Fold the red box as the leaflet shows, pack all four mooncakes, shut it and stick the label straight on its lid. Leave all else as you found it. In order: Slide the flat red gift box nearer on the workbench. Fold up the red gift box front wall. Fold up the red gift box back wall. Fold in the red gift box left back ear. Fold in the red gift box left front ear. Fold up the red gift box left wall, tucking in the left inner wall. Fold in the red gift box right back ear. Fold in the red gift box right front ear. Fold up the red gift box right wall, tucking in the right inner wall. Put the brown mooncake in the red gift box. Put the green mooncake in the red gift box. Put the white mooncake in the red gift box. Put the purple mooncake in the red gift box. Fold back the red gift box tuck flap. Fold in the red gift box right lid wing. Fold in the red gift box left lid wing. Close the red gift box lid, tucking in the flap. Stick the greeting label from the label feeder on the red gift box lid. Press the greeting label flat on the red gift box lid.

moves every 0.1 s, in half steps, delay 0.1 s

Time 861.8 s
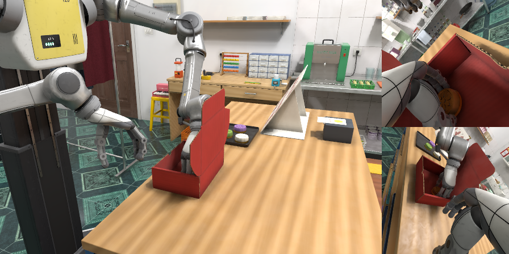C521 R454587424509598485586500552071t511507634i525595636m506594635r489595631e352543375 L503623460516598494540499592054t513485634i526415635m507414635r488420631e499512548

Lt499504500i500494500m500495500r500494500
Lt499508500i499492500m500493500r500489500
Lt499506500i499494500r500489500
Lt500503500m500498500
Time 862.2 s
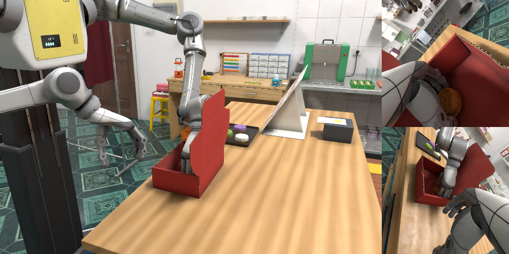C521 R454587424509598485586500552071t511507634i525595636m506594635r489595631e352543375 L503623460516598494540499592066t512490634i525408635m507408635r488412631e499512548

hold
hold
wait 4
L499486502
L499464502
